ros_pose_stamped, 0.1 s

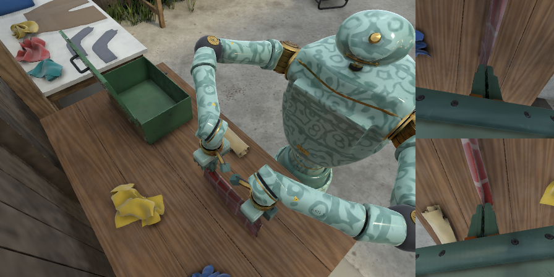R 543 -127 164, -1 0 -100, 100 0 -1, 2. L 543 81 163, -2 1 -100, -100 1 2, 2. Base. Camera 789 175 863, -36 -47 -81, -78 63 -2
right_pose: {position: {x: 0.5426, y: -0.1269, z: 0.1640}, orientation: {x: -0.709, y: -0.706, z: 0.000, w: 0.003}}
right_gripper: {position: 0.0023}
left_pose: {position: {x: 0.5427, y: 0.0810, z: 0.1628}, orientation: {x: 0.705, y: -0.709, z: -0.012, w: 0.003}}
left_gripper: {position: 0.0022}
base: {forward: 0.0000, left: 0.0000, turn_left: 0.000}

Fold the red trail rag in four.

right_pose: {position: {x: 0.5653, y: -0.1480, z: 0.1603}, orientation: {x: -0.709, y: -0.706, z: 0.000, w: 0.000}}
right_gripper: {position: 0.0004}
left_pose: {position: {x: 0.5665, y: 0.0606, z: 0.1582}, orientation: {x: 0.705, y: -0.709, z: -0.009, w: 0.000}}
left_gripper: {position: 0.0000}
